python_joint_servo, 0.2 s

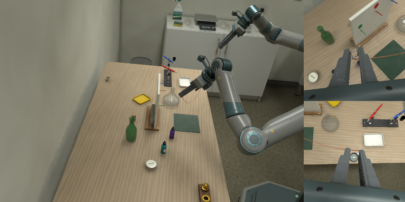R joints 72 49 -47 116 -113 99 43, 659 -279 378, 52 11 -85, 19 -98 0, 19. L joints 55 39 -35 110 48 -94 -150, 728 257 305, 60 -14 -79, -23 -97 0, 18. Torso joints 779. Base. Camera 460 1491 1067, 27 -79 -55, -92 -37 8
right.servo_j([1.261, 0.856, -0.822, 2.031, -1.974, 1.730, 0.757])
right.gripper.move(0.019)
left.servo_j([0.968, 0.674, -0.611, 1.911, 0.844, -1.647, -2.616])
left.gripper.move(0.018)
torso.move(0.779)
base.move(0.000, 0.000, 0.000)

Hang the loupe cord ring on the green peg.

right.servo_j([1.261, 0.855, -0.822, 2.032, -1.974, 1.731, 0.758])
right.gripper.move(0.000)
left.gripper.move(0.013)
base.move(0.014, -0.041, 0.031)
